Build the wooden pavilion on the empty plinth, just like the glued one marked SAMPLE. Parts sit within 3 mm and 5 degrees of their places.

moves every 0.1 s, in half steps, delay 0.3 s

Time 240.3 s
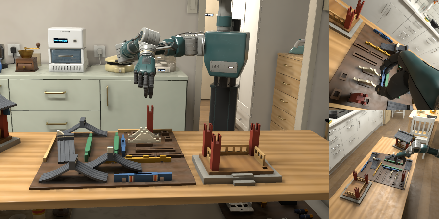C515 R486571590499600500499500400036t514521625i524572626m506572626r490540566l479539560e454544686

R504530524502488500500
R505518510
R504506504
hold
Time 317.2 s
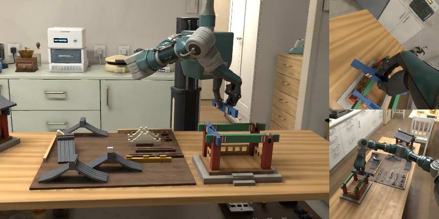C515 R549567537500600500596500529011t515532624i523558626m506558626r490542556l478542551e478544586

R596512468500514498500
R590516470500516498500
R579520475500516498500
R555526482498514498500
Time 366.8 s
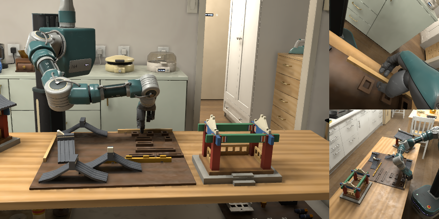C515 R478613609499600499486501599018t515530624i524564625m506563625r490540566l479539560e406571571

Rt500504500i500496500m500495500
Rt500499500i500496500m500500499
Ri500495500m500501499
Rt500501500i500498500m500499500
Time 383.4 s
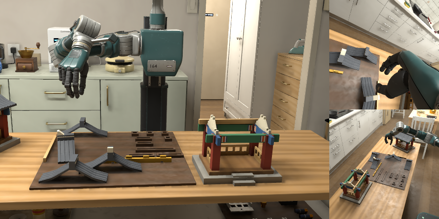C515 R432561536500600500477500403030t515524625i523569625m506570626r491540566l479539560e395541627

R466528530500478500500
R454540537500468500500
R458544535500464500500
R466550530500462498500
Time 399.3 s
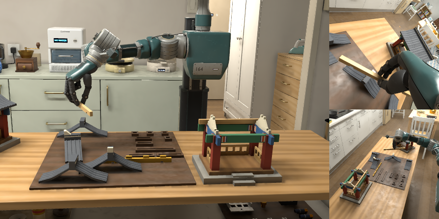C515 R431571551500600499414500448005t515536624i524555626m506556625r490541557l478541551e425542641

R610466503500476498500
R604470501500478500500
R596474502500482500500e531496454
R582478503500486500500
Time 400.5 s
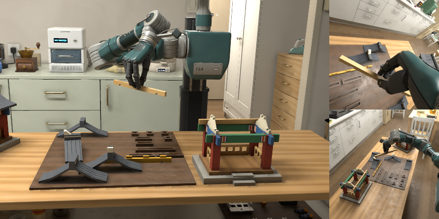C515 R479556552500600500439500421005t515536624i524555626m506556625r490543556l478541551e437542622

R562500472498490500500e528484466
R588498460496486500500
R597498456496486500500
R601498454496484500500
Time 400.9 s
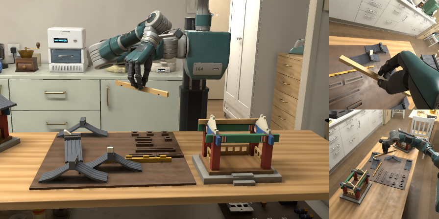C515 R482556550501600500440500420005t515536624i524555626m506556625r490543556l478541551e438541621

R601500454498480500500
R601502456496478500500
R601502456496478498500t502515495m500494497
R601500454496476498500e568494464
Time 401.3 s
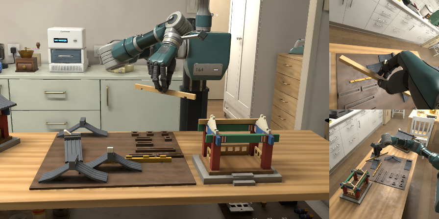C515 R500556541500600498448498414005t515536624i524555626m506556625r490543556l478541551e450540609

R601500454496474498500e568490468
R601502454496472498500e568494472
R601506454496468498500e569500476
R601504452496466498500e573506479
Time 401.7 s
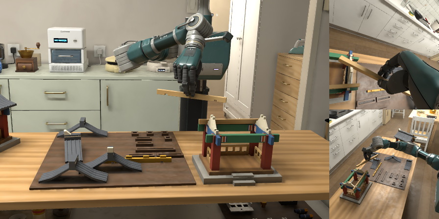C515 R521556531501600496463497407005t515536624i524555626m507557625r490543556l478541551e465540599

R599504454496464496500e577510481
R596510458496462496500e571506485
R582518463496464498500
R551542477498476498500
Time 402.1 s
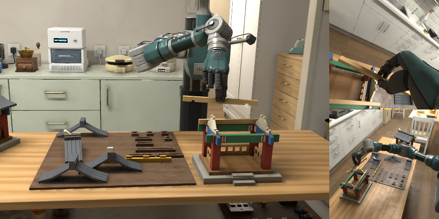C515 R546557519504600495488495401005t515536624i524555626m507557625r490543556l478541551e481539594

R522568493
R502570500
R498554502
R500530504498500500500
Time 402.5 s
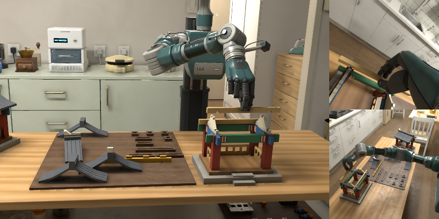C515 R560564512506600495509494401005t515536624i524555626m507557625r490543556l478541551e493540591

hold
hold
R502498502
hold
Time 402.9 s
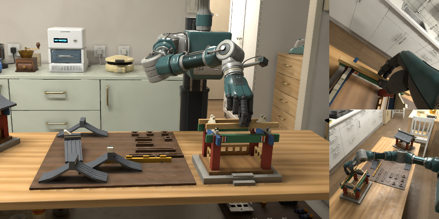C515 R560574512506600494509493401005t515536624i524555626m507557625r490543556l478541551e492547592

R502502500502500498500
R502504498504502496500
R502508500
R502510502
R502512504
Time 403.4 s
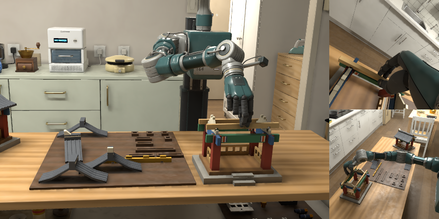C515 R560574512507600495509494401005t515536624i524555626m507557625r490543556l478541551e492547592

R502510502
R502510502
R502510502
R500512504
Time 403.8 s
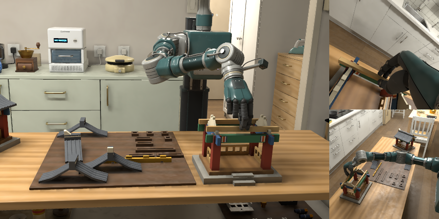C515 R560576511508600496508495400005t515536624i524555626m507557625r490543556l478541551e493548592

R500500502
hold
R502500502
hold
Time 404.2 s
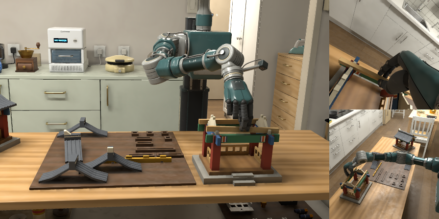C515 R560577511508600495508494400005t515536624i524555626m507557625r490543556l478541551e493549593

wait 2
R500490504500500498500
R500480504500502496500t503515495m499494498
R500480504502502494500
R498486504501502492500
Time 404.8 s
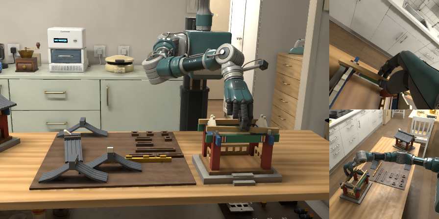C515 R560577511508600496508495400005t515536624i524555626m507557625r490543556l478541551e493549593

R498494504
hold
hold
hold
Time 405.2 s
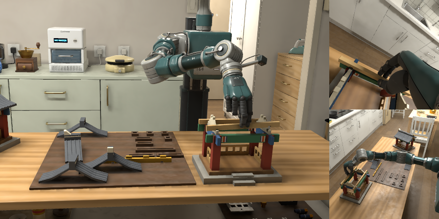C515 R560574512512599496507495400005t515536624i524555626m506557625r490543556l478541551e492548593

hold
R502500502498500504500
R502500504496500506500
R504500504496498504500
R502502504496498504500
R500508502
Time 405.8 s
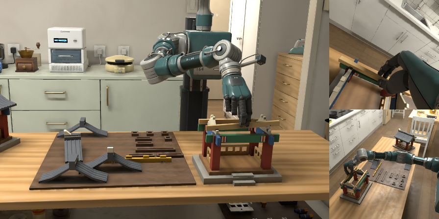C515 R560574512512599496507495400005t515536624i524555626m506557625r490543556l478541551e492548593

R502510502500500500500
R502510502
R502510504
R502510504
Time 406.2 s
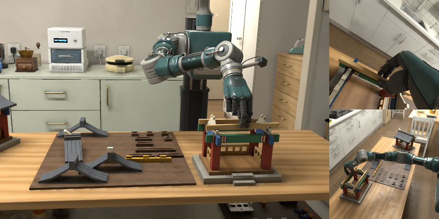C515 R560575512509599494508493401005t515536624i524555626m506557625r490543556l478541551e492549593

R502508504
R502504502
hold
hold
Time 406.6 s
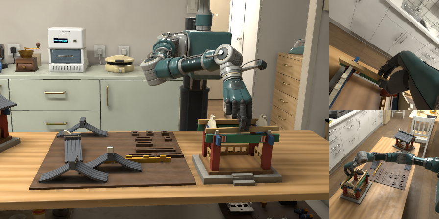C515 R560577512510599494508493401005t515536624i524555626m506557625r490543556l478541551e491550593

Rt502512496i499492497m499496498
Rt501504499i500497499m500498499
Rt500499500i500501500m500501500
Rt500499500
Rt500499500i499502500m500502500
Rt500498500i499503500m500503500
Rt500495500i499506500m500505500r500499501l500500501
Rt500494500i500508500m500506500r500498504
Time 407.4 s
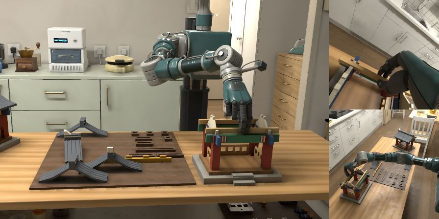C515 R560578512510599494508493401008t515534625i524557626m506558625r490543556l478541551e492550593

Rt500496500i500506499r500499503l501498505
Ri501503499r500499506l500499504
Rl500499502
Rr500500504l500500502
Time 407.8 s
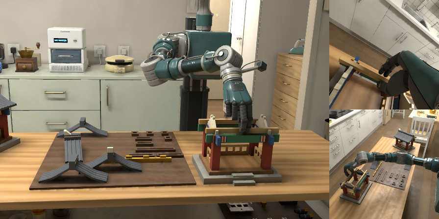C515 R560578512510599494508493401018t515529625i523563626m506563625r490542557l478541552e491551593

Rr500500502
R500482504r500500502
R498462504500500502500l500500502
R482444507502500506500
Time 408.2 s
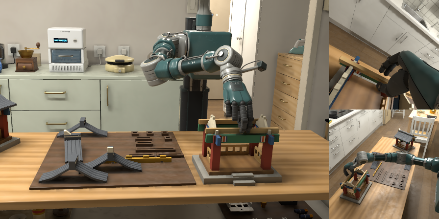C515 R560578512510599494508493401022t515528625i524565625m506565625r490541563l478540556e491551593

R463438512504500508500r500499501l501500501
R437440518507498510500
R419452523509498511500l501499501e448470507
R407474526507500510500e433486514
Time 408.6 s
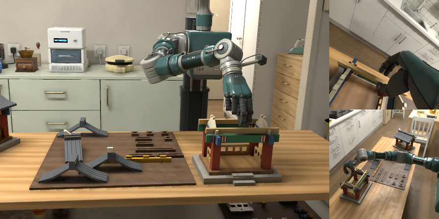C515 R558571512508600495508494400022t515528625i524566625m506565625r490541565l478540559e491547592

R403496526e423504521
R404514528502498502500e418518529
R404520528e418522535
R404524528e418520541
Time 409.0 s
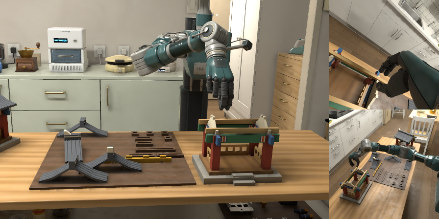C515 R542562516501600499509499400023t515528625i524566625m506565625r490540566l479539560e480542594

R404528528
R406532528500498500500
R410538528
R411544526500498500500
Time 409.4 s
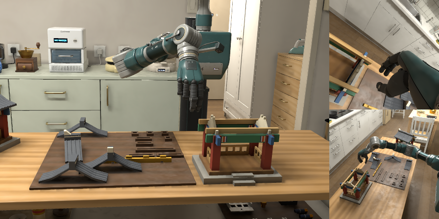C515 R521566522500600500510500400023t515528625i524566625m506565625r490540566l479539560e462546602

R415552525
R427564523502498500500
R441578518
R467586512500498502500e476516532
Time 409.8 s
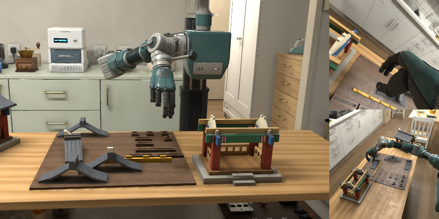C515 R501574527500600499511499401023t515528625i524566625m506565625r490540566l479539560e447550613

R488584507e489518519
R500572504
R502560504
R502534502
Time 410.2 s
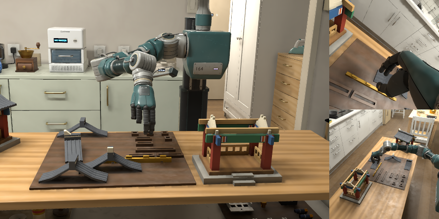C515 R488587530501600500512500401023t515528625i524566625m506565625r490540566l479539560e438554623

hold
R502500502
hold
R502500504
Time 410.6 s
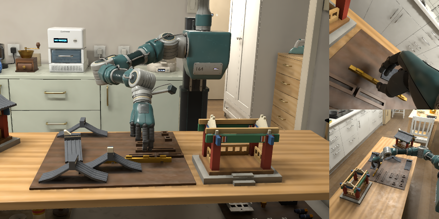C515 R488602530500600500512500401023t515528625i524566625m506565625r490540566l479539560e438558624

R502518504500500498500
R502540504502500496500
R502548504502500496500
R502542504
R500524504
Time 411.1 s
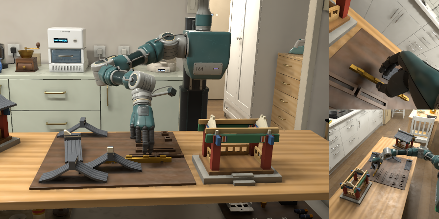C515 R488605530501600500512500401023t515528625i524566625m506565625r490540566l479539560e438558624

hold
R502498502498500500500
hold
Rt500503500i500498500m500498500
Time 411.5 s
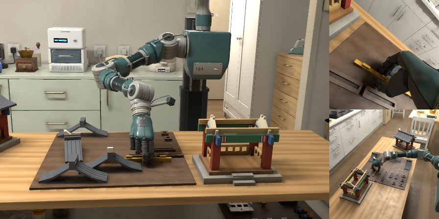C515 R488613531502600501512501401023t515528625i524566625m506565625r490540566l479539560e439562625

Rt500506500i500495500m500495500
Rm500495500
Rt500506500i500495500m500495500
Rt500505500i500495500m500495500
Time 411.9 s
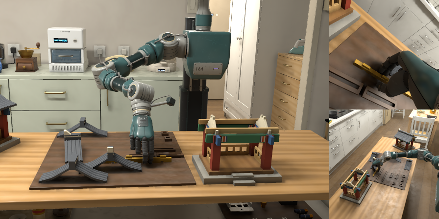C515 R488613531502600500512500401020t515529625i524564625m506564625r490540566l479539560e439562625

Rt500505500i500495500m500495500
Rt500501500i500495500m500499500
Rt501505498i499499499m500498499
Rt501511496i499497498m500496497r500501498l500500498
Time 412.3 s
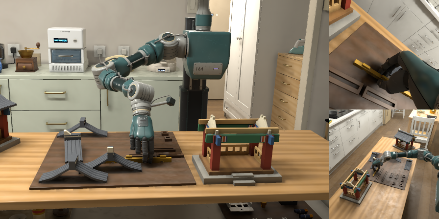C515 R488613531502600500512500401008t515535625i524559625m506558626r490540566l479539560e439562625

Rt502516494i498495497m499493496r500500497
R502496502i499493498r500500497l501500497
R502480502t501514495r500500497
R502460502r500500497l501501497
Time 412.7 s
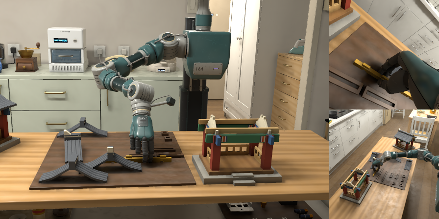C515 R488613531502600500512500401006t515537624i524558625m507557625r490540565l479539559e439562625

R500436500r500500497
R502418502i498493497r500500497l500500498
R504400502r500500497l500500498
R506392502
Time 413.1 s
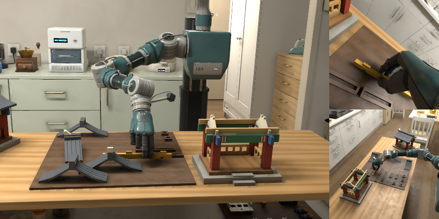C515 R488608531502600500512500401005t515537624i524557626m506557625r490540561l479540555e439560625

R520392499e509466477
R540396497r500501498l500501499e520466467
R560406496500500502500e533470456
R576416495
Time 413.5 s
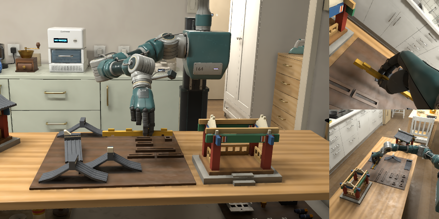C515 R488587531502600500512500401005t515537624i524557625m506557625r490540558l479540553e438555623

R588430494500500502500r499501499l500501499
R594440496
R594452496498500502500
R590460496r500502499
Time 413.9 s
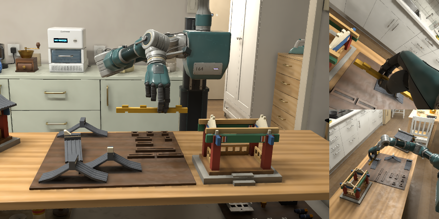C515 R499570530502600500512500401005t515537624i524557625m506557625r490541557l479541552e445548614

R578468495
R564476498
R538486500
hold
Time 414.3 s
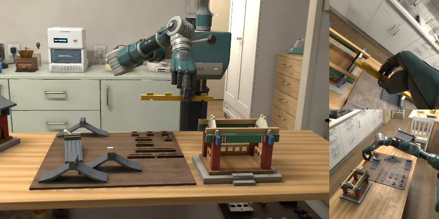C515 R518559528500600500512500401005t515537624i524557625m506557625r490542556l478542551e458544604

hold
hold
R532502500498498502500e521494489
R564506498e543492479
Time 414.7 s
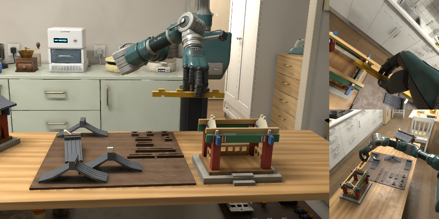C515 R527556528500600500512500401005t515537624i524557625m506557625r490543556l478542551e464542600

R590508496496500502500e560496474
R598512496496500502500e570496474
R600516498494500504500
R598516498t500513495m500493497
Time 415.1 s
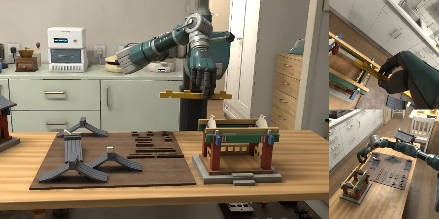C515 R535557527500600499513499401005t515537624i524557625m506557625r490543556l478542551e468541598

R590520498496500502500
R576524497
R554528499
R536528500498500500500
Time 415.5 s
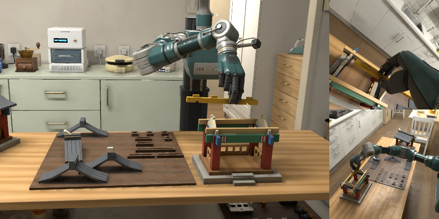C515 R556561526497600497513497401005t514537624i524557625m506557625r490543556l478542551e484541593

R518518501
R506508502
hold
hold
